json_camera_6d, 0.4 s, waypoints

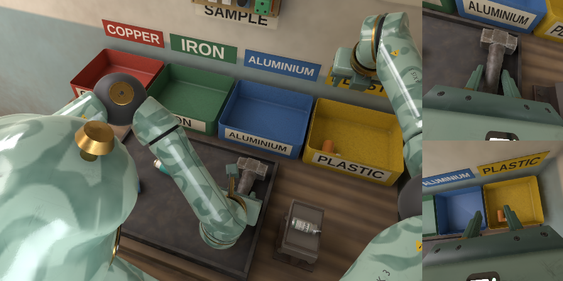R 318 -131 720, 15 18 97, 96 22 -19, 49. L 77 132 780, 27 -10 96, 93 28 -23, 41. Base. Camera 711, 0 -65 -76
{"right": {"position": [0.318, -0.131, 0.720], "rotation": [0.247, -0.959, 0.137, 0.957, 0.219, -0.191], "gripper": 0.049}, "left": {"position": [0.077, 0.132, 0.780], "rotation": [0.243, -0.955, -0.168, 0.932, 0.278, -0.231], "gripper": 0.041}, "base": [0.000, 0.000, 0.000]}

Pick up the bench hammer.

{"right": {"position": [0.319, -0.131, 0.720], "rotation": [0.249, -0.957, 0.146, 0.956, 0.220, -0.193], "gripper": 0.049}, "left": {"position": [0.077, 0.132, 0.783], "rotation": [0.243, -0.955, -0.171, 0.931, 0.279, -0.236], "gripper": 0.038}, "base": [0.000, 0.000, 0.000]}
